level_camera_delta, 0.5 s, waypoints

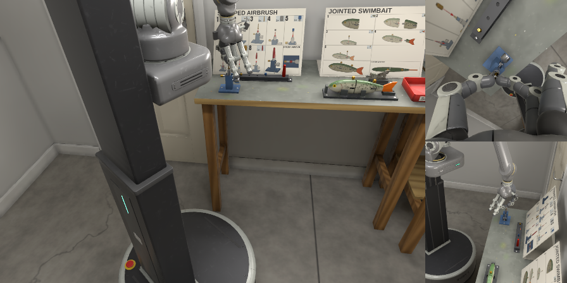R 36 527 1210, 1 100 5, 47 4 -88, 0, tips 0 -14 158, 30 111 168, 0 9 160, -30 108 170. Base. Camera 1471, -4 62 79, 100 7 0

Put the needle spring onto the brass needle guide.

R500480500500500500499t500502499i500503498m500497498r500506496 B500500500
